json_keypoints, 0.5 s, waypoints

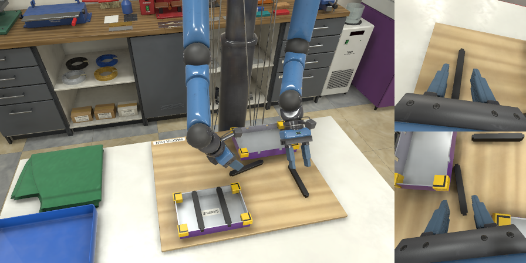R 552 -101 82, -23 56 -80, 92 39 0, 45. L 577 121 82, 70 10 -71, 14 -99 0, 44. Base. Camera 1213 -245 840, -74 2 -68, 4 100 -2
{"right": {"points": [579.5, -168.1, 177.7, 521.9, -113.9, 81.8, 581.7, -88.8, 82.1]}, "left": {"points": [492.9, 109.2, 166.8, 581.5, 89.7, 82.0, 572.4, 153.0, 82.1]}, "base": [0.0, 0.0, 0.000]}

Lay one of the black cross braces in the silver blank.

{"right": {"points": [579.9, -168.5, 177.1, 522.3, -114.0, 81.3, 582.1, -89.0, 81.5]}, "left": {"points": [512.8, 112.3, 126.3, 601.1, 91.4, 41.5, 592.6, 154.7, 41.1]}, "base": [0.2, 0.0, 0.000]}
